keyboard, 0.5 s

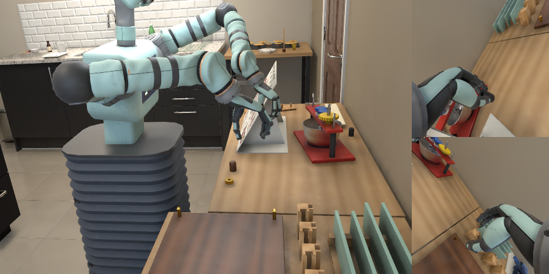R 86 353 899, 0 100 0, 100 0 6, 46, tips 12 10 105, 20 68 106, 5 69 105. L 184 432 1261, -1 100 1, -84 -1 55, 12, tips 13 -26 105, 20 -49 105, 5 -52 106. Base. Camera 605, -3 36 93, 100 7 0

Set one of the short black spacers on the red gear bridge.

L> d87 r56 w23 q3 x12
